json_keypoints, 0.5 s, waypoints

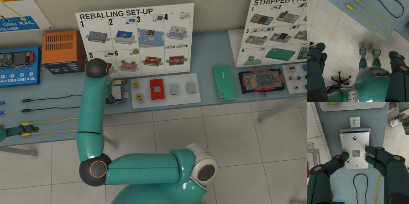R 517 -132 58, 1 0 -100, -87 50 -1, 33, tips 0 -27 146, 12 23 147, -12 23 147. L 468 194 274, 0 0 -100, 0 -100 0, 126, tips 0 75 145, 12 -74 147, -12 -74 147. Base. Camera 162 -96 987, 23 -16 -96, -58 -81 0
{"right": {"points": [515.5, -133.0, 177.9, 539.6, -145.6, 58.1, 493.8, -119.2, 57.7], "thumb": [0.0, -26.8, 145.6], "index": [11.5, 23.2, 146.7], "middle": [-11.5, 23.2, 146.8]}, "left": {"points": [468.5, 194.0, 394.0, 468.6, 120.8, 274.1, 468.4, 266.9, 273.9], "thumb": [0.0, 75.1, 145.4], "index": [11.5, -74.1, 146.5], "middle": [-11.5, -74.1, 146.5]}, "base": [0.0, 0.0, 0.000]}

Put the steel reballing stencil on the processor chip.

{"right": {"points": [515.2, -132.9, 160.8, 533.0, -141.9, 40.9, 499.7, -122.7, 40.7], "thumb": [0.0, -22.3, 144.5], "index": [11.5, 20.1, 145.9], "middle": [-11.5, 19.6, 146.0]}, "left": {"points": [468.5, 194.0, 393.9, 468.5, 120.9, 274.0, 468.4, 267.0, 273.9]}}
